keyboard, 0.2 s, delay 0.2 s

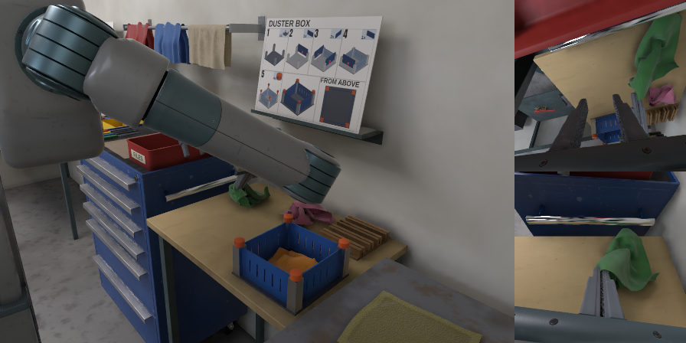R -54 479 1138, -33 76 56, 86 -1 51, 2. L -207 384 1190, 30 83 -47, 85 0 53, 45. Base. Camera 1428, 0 36 93, 100 -1 0

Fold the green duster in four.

R> r30 s17 q1 z3 L> d2 r1 s7 k2 q1 l1
